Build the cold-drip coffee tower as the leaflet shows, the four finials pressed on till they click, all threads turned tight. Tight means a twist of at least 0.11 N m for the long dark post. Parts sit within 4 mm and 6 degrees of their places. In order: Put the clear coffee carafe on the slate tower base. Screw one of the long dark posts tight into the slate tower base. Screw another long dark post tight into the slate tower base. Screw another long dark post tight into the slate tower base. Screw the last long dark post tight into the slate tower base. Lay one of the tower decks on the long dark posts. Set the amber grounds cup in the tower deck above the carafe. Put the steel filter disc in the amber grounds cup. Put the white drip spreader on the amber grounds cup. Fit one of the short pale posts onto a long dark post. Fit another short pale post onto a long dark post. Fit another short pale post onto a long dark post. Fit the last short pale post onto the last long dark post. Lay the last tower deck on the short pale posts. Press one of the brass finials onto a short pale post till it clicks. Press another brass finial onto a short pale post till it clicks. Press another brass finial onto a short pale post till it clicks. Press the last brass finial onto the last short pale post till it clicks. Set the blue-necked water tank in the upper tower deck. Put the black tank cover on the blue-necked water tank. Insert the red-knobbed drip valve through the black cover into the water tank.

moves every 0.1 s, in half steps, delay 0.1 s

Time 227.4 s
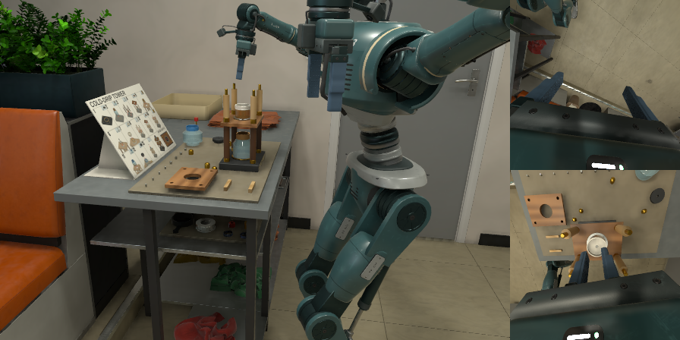C520 R487552625486599499498500600024e552524668 L529533420499600500514500401110e604492412

B511537482
B511537482
B511536482
B511535483
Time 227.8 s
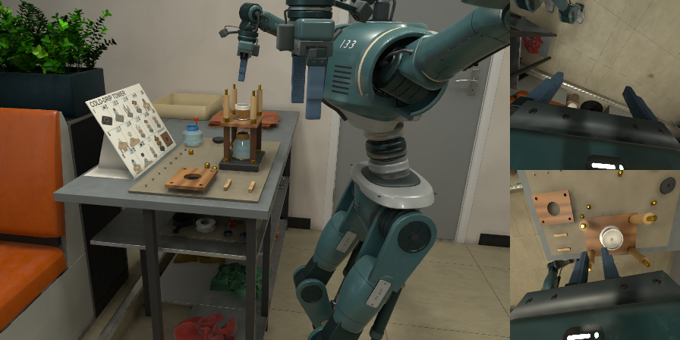C520 R489552613486599500503500600024e556524652 L520533406499600500509500400110e594492394

B510534484
B509532484
B509530485
B508526487
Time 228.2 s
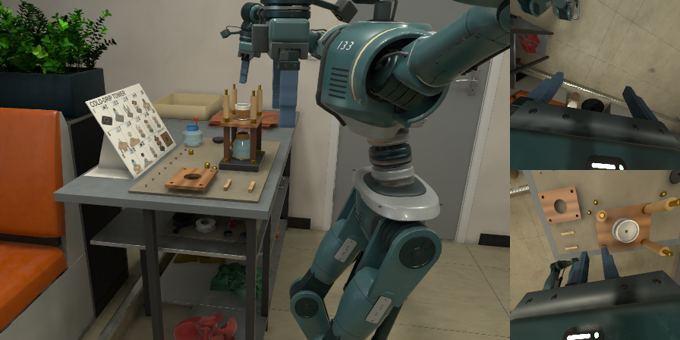C520 R491552602486599501508500600024e560524638 L511533394499600500504500400110e584492378

B507523488
B506520490
B505517492
B503513494
